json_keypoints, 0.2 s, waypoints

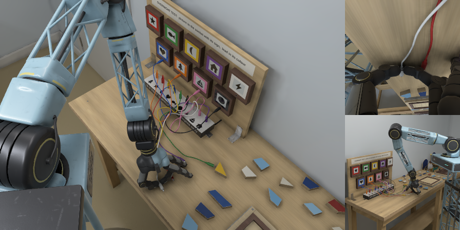R 233 -292 6, -30 -17 -94, 34 -94 6, 5, tips 0 -16 157, 30 120 160, 0 12 160, -30 115 165. Base. Camera -302 -284 1156, 60 -6 -80, -10 -99 0
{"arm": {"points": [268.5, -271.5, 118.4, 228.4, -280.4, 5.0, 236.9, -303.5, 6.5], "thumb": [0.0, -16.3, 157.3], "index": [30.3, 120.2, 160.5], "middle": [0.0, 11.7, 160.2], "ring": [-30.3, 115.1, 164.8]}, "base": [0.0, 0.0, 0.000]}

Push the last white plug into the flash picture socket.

{"arm": {"points": [268.3, -271.4, 129.2, 228.5, -281.9, 16.1, 235.4, -300.7, 17.2], "thumb": [0.0, -13.5, 155.9], "index": [30.3, 114.7, 164.6], "middle": [0.0, 5.7, 157.2], "ring": [-30.3, 113.0, 165.8]}}
